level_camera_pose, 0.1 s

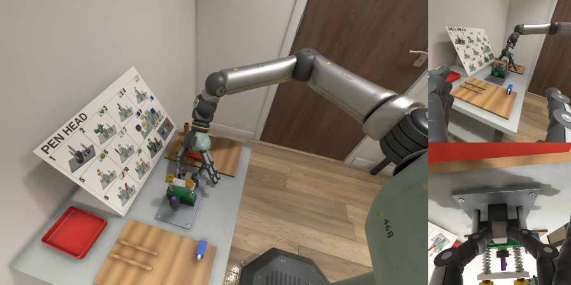R -45 585 380, -18 75 -63, 96 0 -28, 14, tips 0 -17 144, 23 95 135, 0 15 146, -23 94 137. L -50 417 -137, -7 7 100, 100 -6 8, 126, tips 0 76 145, 23 -74 147, 0 -74 147, -23 -74 147. Base. Camera 642, 5 74 67, 100 -7 0
R489646345482575437596500472014t500500500i500500500m500500500r500500500 L488604216493507600600494508126t500500500i500500500m500500500r500500500 B500500500

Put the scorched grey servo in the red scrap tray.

R489645345482575437596500472000t500516493i500496503m500478489r500497501
